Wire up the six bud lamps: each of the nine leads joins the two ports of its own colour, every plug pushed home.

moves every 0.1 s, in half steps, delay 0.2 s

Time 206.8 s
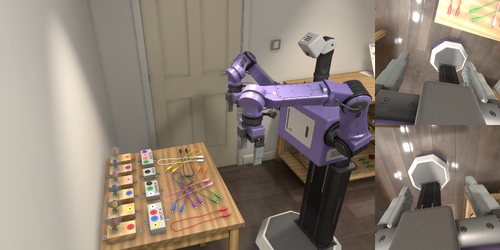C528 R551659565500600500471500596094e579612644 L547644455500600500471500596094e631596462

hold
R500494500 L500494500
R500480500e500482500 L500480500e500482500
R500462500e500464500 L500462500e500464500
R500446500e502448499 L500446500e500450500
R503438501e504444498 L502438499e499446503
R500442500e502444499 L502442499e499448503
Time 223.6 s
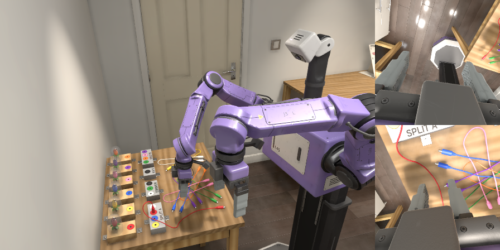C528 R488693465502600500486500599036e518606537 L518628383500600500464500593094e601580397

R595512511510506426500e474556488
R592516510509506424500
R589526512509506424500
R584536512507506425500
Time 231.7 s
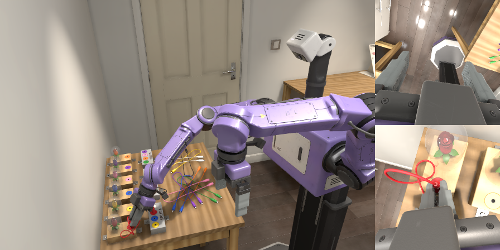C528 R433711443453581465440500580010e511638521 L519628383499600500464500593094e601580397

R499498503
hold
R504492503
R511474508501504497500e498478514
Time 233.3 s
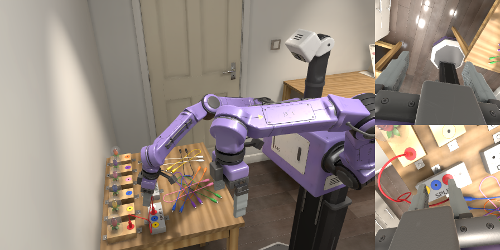C528 R451693456485599502519501598036e515624516 L518628383500600500464500593094e601580397

R537502524481568458500
R535502525476568461500
R533502526472566462500
R533504526469566464500e482490598
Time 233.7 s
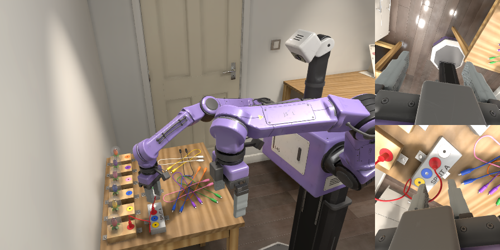C528 R458693460509599492557501582036e513625520 L518628383500600500464500593094e601580397

R533506526465566466500e486492614
R533508526461564470500
R531510527456564475500
R531514527454564478500
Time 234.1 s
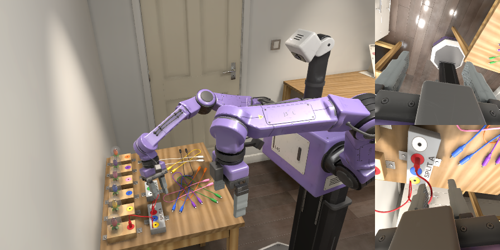C528 R462694464520593471582500557036e511624533 L518628383500600500464500593094e601580397

R531518527452564484500
R531524527452562488500
R531532527450562494500
R528542524453558496500
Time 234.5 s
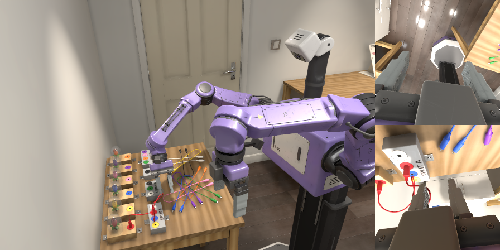C528 R468697469511576436599500517036e514624562 L518628383500600500464500593094e601580397

R522550522458552501500
R514556515470540502500
R508554512479530502500
R503538505
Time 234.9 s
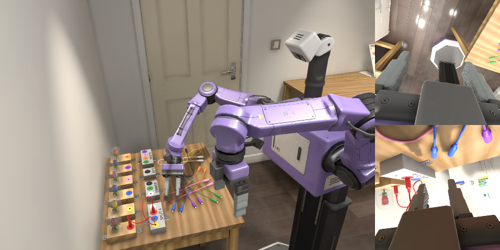C528 R472704472490560420599500488036e519631576 L518628383500600500464500593094e601580397

R502520504494508501500
hold
hold
R500500500
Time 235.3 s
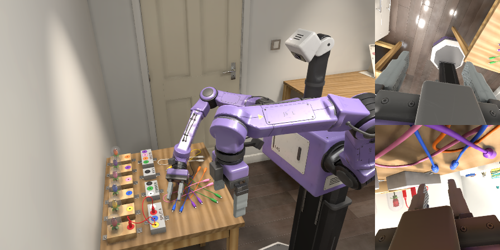C528 R473711473481553418598500478036e521640581 L518628383500600500464500593094e601580397

R499502498502500499488
R499508494504500500500
R498516487506502499500
R496526484509502500500
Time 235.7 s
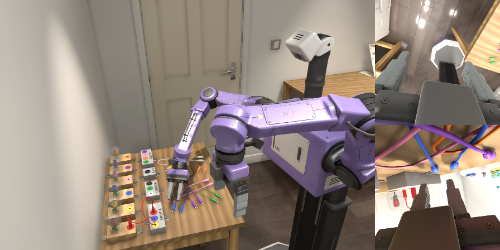C528 R473711473482554418598500478024e521640581 L518628383500600500464500593094e601580397

R496532484509502500500
R496532488506502499500
R500528496
R499516498502502499500
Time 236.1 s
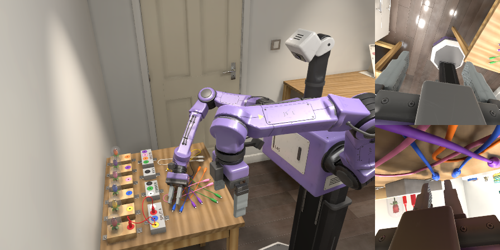C528 R472716470481558421597500477024e518639576 L518628383500600500464500593094e601580397

R500508500
hold
hold
R502500499500500500476
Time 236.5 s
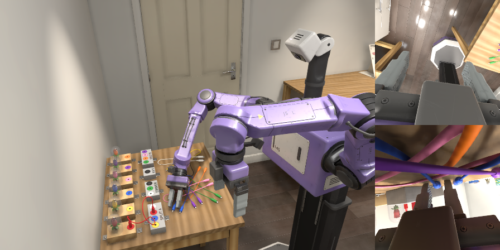C528 R472718470480559421597500476024e517639575 L518628383500600500464500593094e601580397

hold
hold
hold
hold
hold
